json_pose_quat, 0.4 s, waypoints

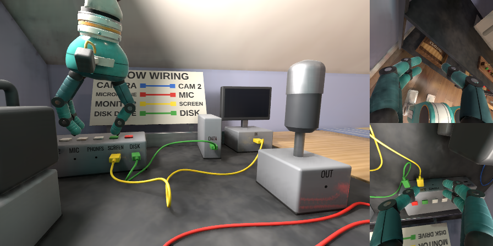R 520 12 894, 26 12 -96, 4 99 14, 46, tips 0 -32 146, 12 30 147, -12 31 147. L 237 236 547, 68 -18 -72, 23 -87 44, 40, tips 0 29 145, 12 -28 146, -12 -28 146. Base. Camera 178 -33 937, 93 -35 -12, -35 -94 0
{"right": {"position": [0.520, 0.012, 0.894], "rotation": [0.127, 0.030, 0.989, 0.065], "gripper": 0.046, "thumb": [0.000, -0.032, 0.146], "index": [0.012, 0.030, 0.147], "middle": [-0.012, 0.031, 0.147]}, "left": {"position": [0.237, 0.236, 0.547], "rotation": [0.169, 0.906, 0.191, 0.337], "gripper": 0.040, "thumb": [0.000, 0.029, 0.145], "index": [0.012, -0.028, 0.146], "middle": [-0.012, -0.028, 0.146]}, "base": [0.000, 0.000, 0.000]}

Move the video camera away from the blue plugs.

{"right": {"position": [0.481, 0.063, 0.966], "rotation": [0.189, 0.110, 0.971, 0.096], "gripper": 0.068, "thumb": [0.000, -0.047, 0.146], "index": [0.012, 0.045, 0.147], "middle": [-0.012, 0.045, 0.147]}, "left": {"index": [0.012, -0.027, 0.146], "middle": [-0.012, -0.028, 0.147]}}
